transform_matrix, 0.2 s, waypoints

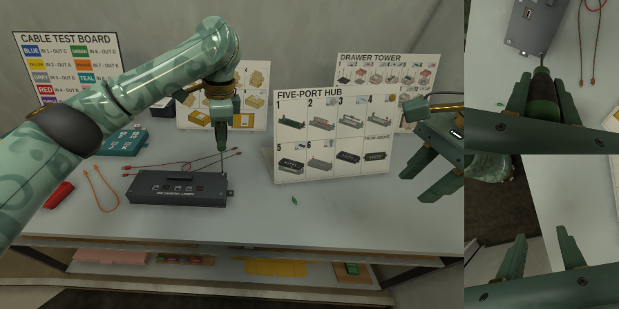R 377 -314 230, 0 -1 -100, 100 -1 0, 39. L 539 50 195, 1 1 -100, 99 17 1, 29. Base. Camera 171 4 476, 74 4 -68, 5 -100 0
right matrix: 0.008 1.000 -0.001 0.377 1.000 -0.008 -0.005 -0.314 -0.005 -0.001 -1.000 0.230; gripper: 0.039
left matrix: -0.167 0.986 0.009 0.539 0.986 0.167 0.011 0.050 0.009 0.011 -1.000 0.195; gripper: 0.029
base: 0.000 0.000 0.000

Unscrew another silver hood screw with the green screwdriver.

right matrix: 0.008 1.000 -0.002 0.377 1.000 -0.008 -0.005 -0.314 -0.005 -0.002 -1.000 0.230
left matrix: -0.068 0.998 0.003 0.538 0.998 0.068 0.010 0.050 0.010 0.004 -1.000 0.195; gripper: 0.019
